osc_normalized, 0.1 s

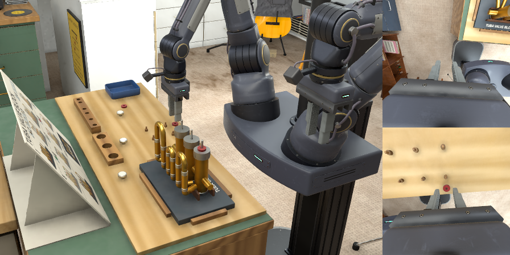R 325 -203 909, 0 0 -100, 0 -100 0, 33. L 267 377 1124, -1 0 -100, 0 -100 0, 29. Base. Camera 856 996 1583, -39 -79 -48, -90 44 1

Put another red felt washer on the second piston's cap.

[0.002, -0.003, -0.023, 0.000, 0.000, 0.000, 0.40, 0.000, 0.000, 0.000, 0.000, 0.000, 0.000, 0.47, 0.000, 0.000, 0.000]
